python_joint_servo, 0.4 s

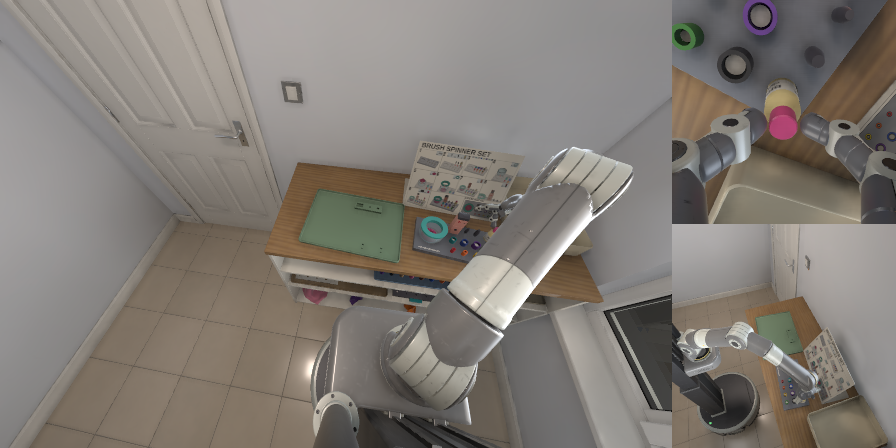R joints 36 55 -6 73 -9 62 -81, 584 -426 961, 2 2 -100, 94 35 2, 27, tips 0 -26 176, 30 108 169, 0 24 177, -30 107 171. Torso joints 867. Base. Camera 11 165 1724, 56 7 -83, 13 -99 0
arm.servo_j([0.633, 0.954, -0.099, 1.270, -0.160, 1.080, -1.418])
arm.gripper.move(0.027)
arm.move_thumb(0.000, -0.026, 0.176)
arm.move_index(0.030, 0.108, 0.169)
arm.move_middle(0.000, 0.024, 0.177)
arm.move_ring(-0.030, 0.107, 0.171)
torso.move(0.867)
base.move(0.000, 0.000, 0.000)

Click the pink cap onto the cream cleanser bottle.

arm.servo_j([0.633, 0.948, -0.100, 1.272, -0.162, 1.084, -1.420])
arm.gripper.move(0.029)
arm.move_thumb(0.000, -0.027, 0.176)
arm.move_index(0.030, 0.123, 0.158)
arm.move_middle(0.000, 0.025, 0.178)
arm.move_ring(-0.030, 0.119, 0.161)
